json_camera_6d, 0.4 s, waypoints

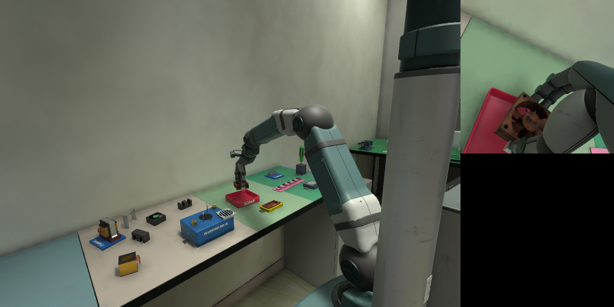R 49 132 1067, -1 99 13, -23 -13 96, 50, tips 15 14 124, 23 79 125, 6 79 125. Camera 469, -5 -97 -22
{"arm": {"position": [0.049, 0.132, 1.067], "rotation": [-0.972, 0.018, -0.234, -0.234, -0.129, 0.964], "gripper": 0.050, "thumb": [0.015, 0.014, 0.124], "index": [0.023, 0.079, 0.125], "middle": [0.006, 0.079, 0.125]}}

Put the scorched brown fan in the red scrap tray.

{"arm": {"position": [0.056, 0.153, 1.080], "rotation": [-0.974, 0.012, -0.227, -0.227, -0.137, 0.964], "gripper": 0.035, "thumb": [0.018, 0.053, 0.113], "index": [0.022, 0.058, 0.121], "middle": [0.005, 0.059, 0.119]}}
